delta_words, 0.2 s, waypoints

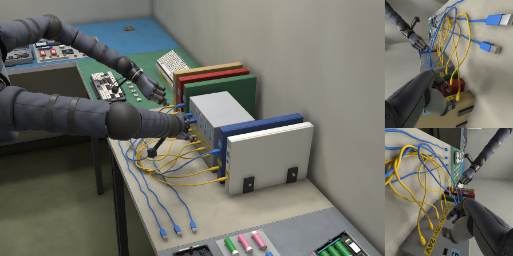R 1 864 1424, 67 64 38, -49 -1 87, 11, tips 15 29 125, 15 66 125, 6 44 72, -10 41 63, -22 39 58. L -102 896 1750, 77 60 21, -25 -1 97, 11, tips 16 -29 124, 15 -65 126, 7 -44 72, -10 -41 62, -21 -39 57. Base. Camera 983, 0 50 86, 100 -1 0

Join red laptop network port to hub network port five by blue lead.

R left 13 up 28 near 13 cw 4 close 1t500499500i500500500m500500502r500500501l501500502 L left 8 up 3 near 4 ccw 4 close 1t500500500i500500500m500500502r500500502l500500501 B500500500
